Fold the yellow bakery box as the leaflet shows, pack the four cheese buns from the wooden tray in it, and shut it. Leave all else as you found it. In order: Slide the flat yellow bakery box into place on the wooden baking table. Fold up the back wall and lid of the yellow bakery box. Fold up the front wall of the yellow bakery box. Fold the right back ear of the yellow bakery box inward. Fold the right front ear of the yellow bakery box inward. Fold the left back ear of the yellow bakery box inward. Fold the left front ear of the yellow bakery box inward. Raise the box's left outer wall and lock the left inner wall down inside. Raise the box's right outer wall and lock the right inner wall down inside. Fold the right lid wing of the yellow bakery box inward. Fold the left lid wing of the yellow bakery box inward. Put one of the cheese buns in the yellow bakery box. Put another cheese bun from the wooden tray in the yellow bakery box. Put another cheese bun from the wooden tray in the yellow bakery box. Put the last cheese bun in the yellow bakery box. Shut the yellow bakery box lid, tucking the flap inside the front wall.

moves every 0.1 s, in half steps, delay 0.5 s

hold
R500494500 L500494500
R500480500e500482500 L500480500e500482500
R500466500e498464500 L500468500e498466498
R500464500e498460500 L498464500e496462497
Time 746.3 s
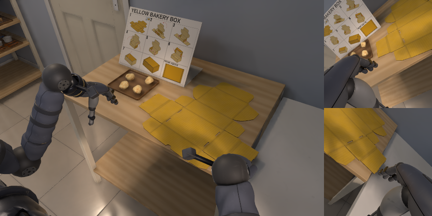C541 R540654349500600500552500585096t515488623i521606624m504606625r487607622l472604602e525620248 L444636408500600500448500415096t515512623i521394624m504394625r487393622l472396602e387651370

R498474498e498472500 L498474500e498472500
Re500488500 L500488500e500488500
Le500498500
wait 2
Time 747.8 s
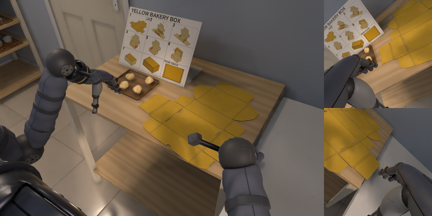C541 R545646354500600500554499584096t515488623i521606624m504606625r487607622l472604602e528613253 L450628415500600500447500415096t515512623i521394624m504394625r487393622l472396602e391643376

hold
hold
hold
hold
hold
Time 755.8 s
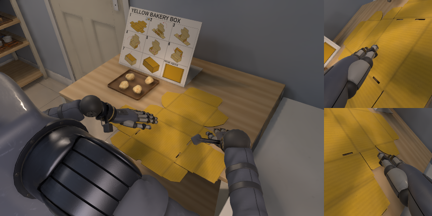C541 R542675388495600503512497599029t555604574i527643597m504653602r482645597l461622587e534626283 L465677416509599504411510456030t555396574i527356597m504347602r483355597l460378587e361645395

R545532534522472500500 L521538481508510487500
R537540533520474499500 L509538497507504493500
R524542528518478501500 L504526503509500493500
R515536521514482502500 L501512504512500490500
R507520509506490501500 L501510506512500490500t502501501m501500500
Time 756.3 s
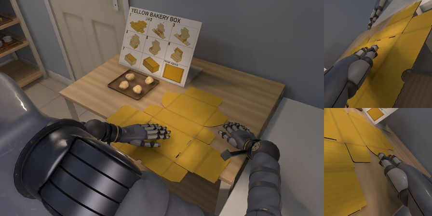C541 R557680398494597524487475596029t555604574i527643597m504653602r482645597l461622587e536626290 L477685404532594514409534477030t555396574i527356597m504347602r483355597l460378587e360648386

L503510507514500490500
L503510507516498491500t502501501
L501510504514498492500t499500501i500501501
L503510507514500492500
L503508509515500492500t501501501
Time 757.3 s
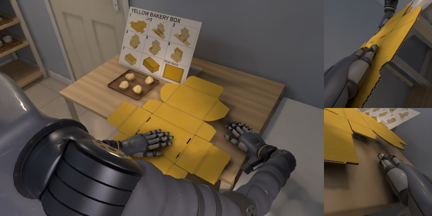C541 R564690406486591538468459586029t555604574i527643597m504653602r482645597l461622587e532629315 L482692406550580533418556490030t555395574i527356596m505346601r483355597l460378587e361652371

Ll500499498
R495502505 Lt502501501i501502503l500498497
R480502525 Lt500501501i501503503
R462502546500498500500 Li501503503
R447500564500496500500 Lt501501501
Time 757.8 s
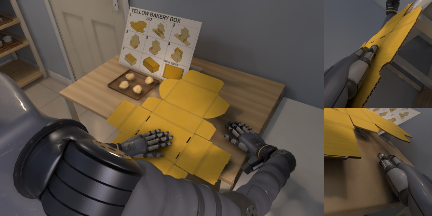C541 R565690406486591538468460586029t555604574i527643597m504653602r482645597l461622587e532629314 L483692406554575538421560494030t555396574i526356596m505346601r483355597l460378587e363652365

R439500575 Lt503501501i500502503
R434502578500498500500 Lt504502501i500503504
R441498571500496500500 Lt502501501i500502503
R463482551500490500500 L496504499492500509500t501501501
R485470528498486498500 L494500497485500516500
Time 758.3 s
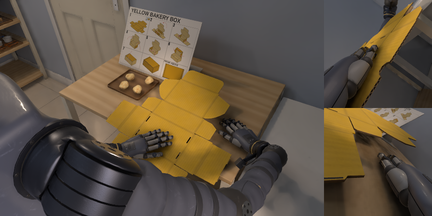C541 R559690413485591538468460586029t555604574i527643597m504653602r482645597l461622587e530630317 L483692406554575538421560494030t554396574i527357597m505346602r483355597l461378587e363653365

R498480512 L492498497481498519500
L491498494478498521500e492490561
L491500494478498521500r500499499
L493504495483496517500t499499499m499502503
L493506495485496516500m499503504r499500500
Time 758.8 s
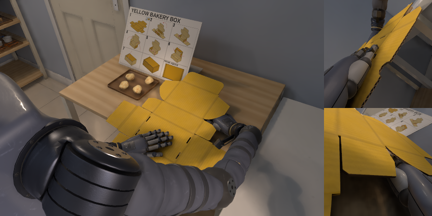C541 R544687430483592536462460583029t555604574i527643597m504653602r482645597l461622587e525629330 L482692406552578534419558492030t556396575i527356596m505346601r483355597l461378587e362652367

R500498500 L493508495485496516500i501504504m499503504r500501501l500499499
L492510497483496517500
L490510496483496519500r500502502l499500499
L490512496483496519500i501505505m499505506r500503503l500503502
L490514496483496519500r500505505l499500499
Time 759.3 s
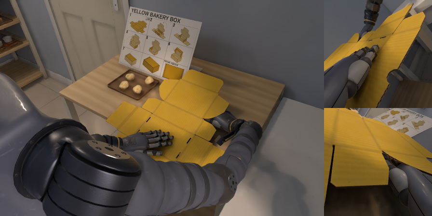C541 R544686431483592535460461583029t555604574i527643597m504653602r482645597l461622587e525628332 L480691403542588522413546483033t556397575i527355595m505344598r482353595l461378586e360650379

L489516496484496520500m499506507r500505505l499500498
L488518498485496518500i500505505m499507508r500506507l499500498
Lm498508509r500507508l499500498
L490520500492498513500i500505506m498509510r499508509l499500498
L490520500494498513500i500505506m498510510l499499496
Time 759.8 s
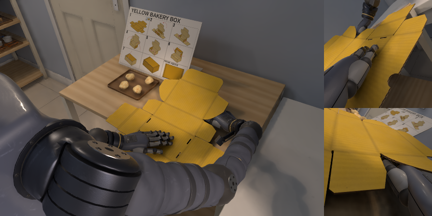C541 R544686431483592536460461583029t555604574i527643597m504653602r482645597l461622587e525628332 L479689401534593512410536476032t555396574i527355595m505343597r482352593l460377586e361649384

Li500506506m498510510l499498495
Li500506506r499506507l500499497
R500494502500496500500 Li500506507l501501501
R500470502498488500500 Li500504505m498510510l501500501
R500444502494480497500 Li500505506m498510511r499507507l500500502
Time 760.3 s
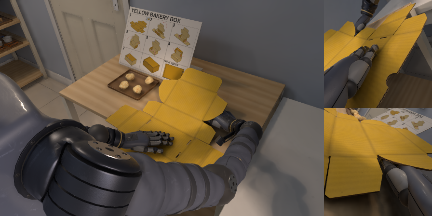C541 R544686431483592536460461583029t555604574i527643597m504653602r482645597l461622587e525628332 L479689400530595506409530472031t555396574i527356595m505344598r483353595l460378586e362649386

R497424495487476492500e537464498 Li499506507r500507508l500500502
R492414486482474489500e542460489 Lm497511511
R485412471480476486500e543466475 Lm497511512l500501500
R475416457478482484500t501500499 Lm497511512r500508508l500499498
R465428445478486484500 Lm498512512l500499498
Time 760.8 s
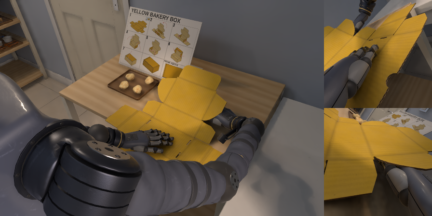C541 R544682431481592534455461580029t555604575i527643597m504653602r482645597l461622587e526626333 L479688400529595506409530472031t555396574i527356596m505345599r482354596l460376583e362649386

R456438438480490484500t502500499 Lm498512513l500499498
R449450430482492485500t502500500 Lm498513513r500507508
R445464428480496484500 Lr500507508
R447490428479500482500t503499500 Lm498512512
R451512433475502480500t505498500 Lm498513512
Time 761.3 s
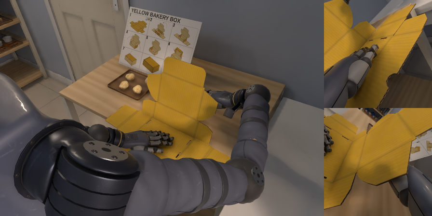C541 R541661424487598516436480574029t554604575i527643597m504653602r482645597l461622587e537617328 L479688400530595506409530472030t555396574i527357597m504345600r482355597l460378586e362649386

R457524440473504477500t504499500
R464530451473506477500
R469532466475508480500t502499500l499502497 Li500504504m498513513r500506507
R477528482477508482500t500500501
R485522495480508484500 Lr500508508
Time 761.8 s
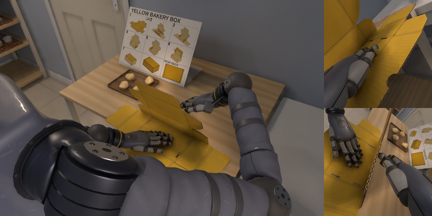C541 R527650402506600494432508573029t555604574i527643597m504653602r482645597l461622587e544614313 L479688400530595506409530472030t555396574i527357598m504346601r482355598l461379588e362649386

R489516502482508487500t498501500 Lr501511510
R489516502484506489500t498501500 Lr501510509
R489516502486504489500t497501500i503497504 Lr500506506
Ri504496506 Li500503503m498513513r500506505
Rt499500500
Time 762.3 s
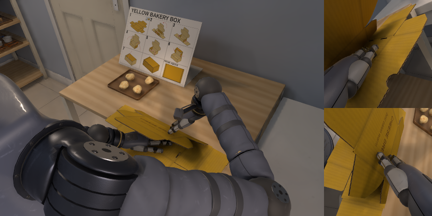C541 R519657390524593471442538572031t558603574i526644596m504653602r482645597l460622587e544614313 L479688400530595506409530472030t555396574i527357597m504346601r482355598l461379588e362649386

Rt501500500
Ri506496506 Lm498513512r501506506
Ri506495506 Li500503503r501505506
Ri507495506
Ri507494507 Lm498515514
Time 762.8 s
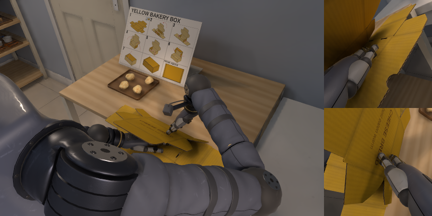C541 R517658391528588462449547572031t555604574i522647592m504653602r482645597l460622587e542614319 L479688400530595506409530472030t555396574i527357597m504346601r482356597l461379588e362649386

Ri508494507 Li500503504r500507507
R501514496490496496500i508495506
Ri509493507
R501512494492496497500i510494505 Lr500507508
R507504497500492502500i510493506 Li500503503m498516515
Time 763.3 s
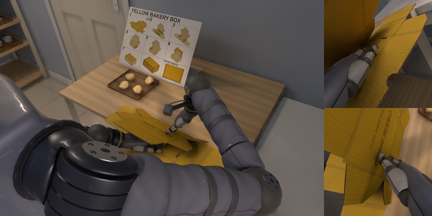C541 R517658391527589463449546573030t556604574i523646594m504653602r482645597l460622587e542614319 L479688400530595506409530472030t555396574i527357597m504346601r482355597l461379587e362649386

R514494500507488509500i510495504
R519484505514486515500i509495503
R524476512521484518500i506498500 Lr500507507
R527472523523484520500i505501497
R530472536525488522500i502503494
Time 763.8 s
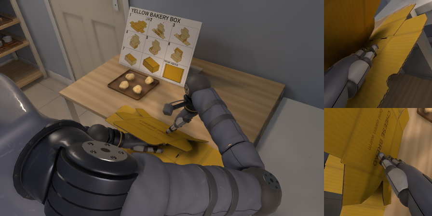C541 R517658392527589464449545573029t556604574i525644597m504653602r482645597l460622587e542614319 L479688400530595506409530472030t555396574i527357597m504346601r482355597l461379587e362649386

R539476555526492525500i496505494 Lr501506506
R549482571524494524500i493504496 Li500502502m498516515
R554504578523496520500i493504497
R558526579519500517500
R561538571516506515500
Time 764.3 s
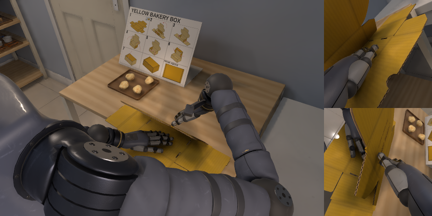C541 R522653395516597482436525573026t556604574i534637604m504653602r482645597l460622587e545613312 L479688400530595506409530472029t555396574i527357597m504346601r482356598l461379587e362649386

R565538550512510510500 L490520500
R566524495502516500500 L491496503493500515500m497517515
R568502447491524492500e527488446 L492470509495506517500i500501502
R566492422486526489500e533482424 L485458518497516520500i500499500
R562492419486526489500e529482426 L477456527499526520500i500498498m499513510r500497497
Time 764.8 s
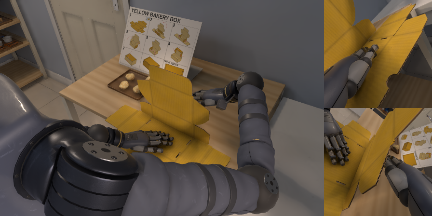C541 R536653416494600506431492572029t556604574i527644597m504653602r482645597l460622587e541615321 L479688400530595506409530472030t555396574i527357597m504346601r482355598l461379587e362649386

R562492421483526491500 L474454534499530518500r499495495
R559492425483526491500 L478454537499532516500i500498497m502493495r499495495
R552492434487522492500 L486456534500532514500i500498498m502486489
R539494450491516494500 L492458533500532514500i500498497m502487489
R521498473494510497500 L496462534500534512500m501490491
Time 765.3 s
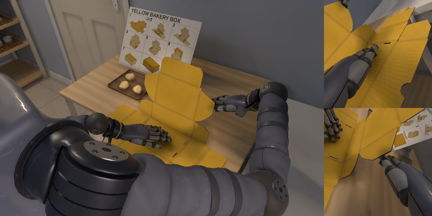C541 R554656407497600503446496584029t556604574i527644597m504653602r482645597l460622587e544613316 L476681403521598503404521481022t555396574i527357598m502361615r483361604l461379587e363646394

L502464537501534508500m500494494
L508466538501534506500i500501500
L512468535501534506500i500500501
L515468533501534504500m500501500
L515468533501532504500m500501500
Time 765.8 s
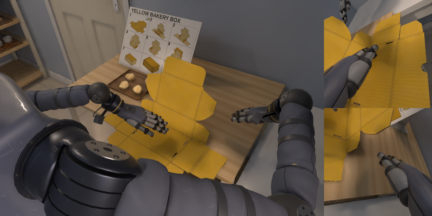C541 R568653390503600492463509593029t556604574i527644597m504653602r482645597l460622587e549608301 L472670411509600500401509508026t556396574i527357597m504353608r482356598l461378587e365632417

L511474528499528504500m500496495
L508480522500522502500
L504490511
hold
L498500500m500501500
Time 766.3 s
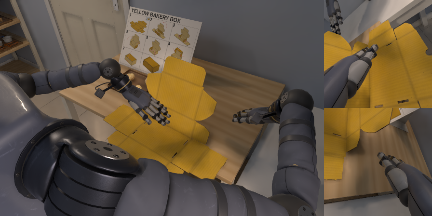C541 R569653390504599491465510593029t556604574i527644597m504653602r482645597l460622587e549608300 L474660422502600500410502543027t555396574i527356597m504351608r482356598l461378587e373622428

hold
Lm500496495
Li500498497m500494493l500499499
Lt506503501i500499498
Lt525524511i498502501m500498497r501501500
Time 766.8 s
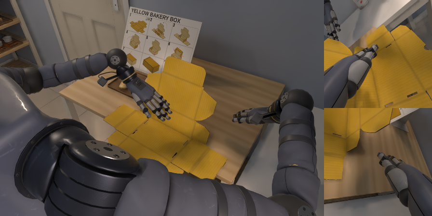C541 R568654390504599491465510593029t556604574i527644597m504653602r482645597l460622587e549608300 L476656426501600500416501554028t555396574i527357598m504349606r482356598l461378587e380618431

Lt528557527i496508506m500512506r502501500l502499499
Lt505588538i496509506m500516503r504508504l505499499
Lt461601529m500516501r504508504l507498498
Lt434586506i498505502m500508496r503510504l506498498
Lt450550494i499503501
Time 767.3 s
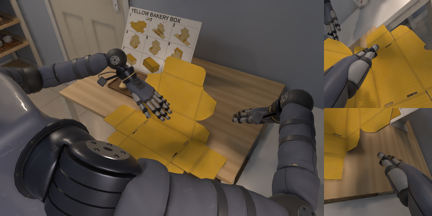C541 R568654390504599491465510593029t556604574i527644597m504653602r482645597l460622587e549608300 L475656426501600500416501554029t559398575i526358599m504349606r482356598l461377586e379618431

Lt473523489
Lt491508493r500501501
Lt495502497i500501501m500502501r500501501l501500500
R488502486496502499500 Lt498492506i500509508m500510508r500510508l502508509
R468506464494504499500 Lt499488509i500512510m500512510r500512510l502511511
